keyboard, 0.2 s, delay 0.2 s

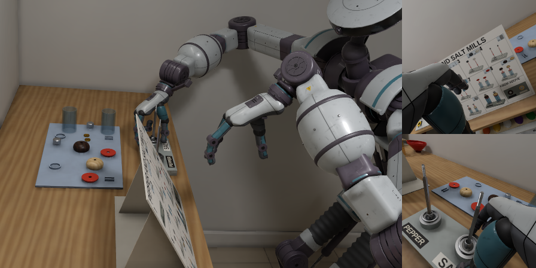R -69 769 1583, 18 93 -32, -87 0 -50, 45, tips 22 14 153, 21 103 155, 9 55 89. L 164 557 1125, 0 100 0, 95 0 31, 119, tips 22 14 152, 30 -130 154, 6 -130 154. Base. Camera 809, 6 42 91, 99 -13 0

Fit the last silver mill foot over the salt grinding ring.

R> a6 r28 w5 x3 thumb -1 3 0 middle 0 -1 1
